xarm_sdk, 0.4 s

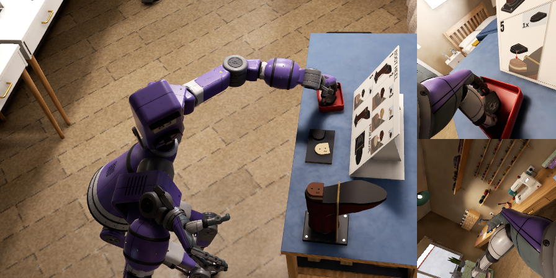R 379 -430 553, 100 0 7, 1 -99 -11, 96, tips 15 -12 123, 21 106 124, 4 106 125, -13 107 122. L 628 516 23, 0 0 -100, -47 -88 0, 54, tips 15 -12 124, 24 -81 126, 6 -81 125, -10 -40 64. Base. Camera 627 -1033 1711, -22 60 -77, 98 13 -17
right.set_servo_cartesian([378.9, -429.6, 552.8, -58.0, -82.7, -121.8])
right.set_gripper_position(850)
right.move_thumb(14.9, -12.0, 123.1)
right.move_index(21.1, 105.6, 124.2)
right.move_middle(3.9, 106.3, 125.3)
right.move_ring(-12.6, 106.7, 121.6)
left.set_servo_cartesian([627.7, 516.1, 22.8, 179.9, -0.2, -28.3])
left.set_gripper_position(476)
left.move_thumb(15.1, -12.1, 124.4)
left.move_index(23.8, -81.0, 125.5)
left.move_middle(6.4, -80.7, 125.0)
left.move_ring(-9.8, -40.2, 64.2)
base.move(0.0, 0.0, 0.0)

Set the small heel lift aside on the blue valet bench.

right.set_servo_cartesian([379.0, -429.5, 552.7, -58.1, -82.7, -121.7])
left.set_servo_cartesian([627.7, 515.4, 38.9, 180.0, -0.1, -28.3])
left.set_gripper_position(481)
left.move_thumb(15.1, -11.0, 124.4)
left.move_index(23.9, -81.7, 125.5)
left.move_middle(6.4, -82.2, 124.9)
left.move_ring(-9.8, -40.2, 66.2)
base.move(0.0, 0.1, 0.0)
